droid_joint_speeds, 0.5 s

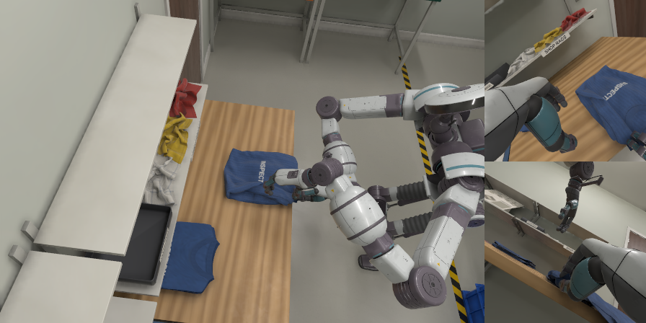R joints 101 16 -107 118 -41 -101 97, 656 174 803, 88 14 -46, 46 7 89, 0, tips 23 49 151, 30 70 154, 6 70 153. L joints 129 64 -77 113 73 -76 42, 748 282 1007, 0 0 -100, -99 15 -1, 70, tips 21 -13 153, 30 -103 155, 5 -103 155. Torso joints 289. Base. Camera 905 1023 2194, 1 -59 -81, -99 -11 7

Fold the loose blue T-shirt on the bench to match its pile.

[0.01, 0.01, 0.03, 0.03, 0.04, 0.00, -0.03, 1.00, 0.000, 0.002, 0.000, 0.000, -0.003, -0.001, -0.001, -0.003, 0.001, 0.00, 0.00, 0.00, 0.00, 0.00, 0.00, 0.00, 0.41, 0.000, 0.000, 0.000, 0.000, 0.000, 0.000, 0.000, 0.000, 0.000, 0.000, 0.000, 0.000, 0.000]
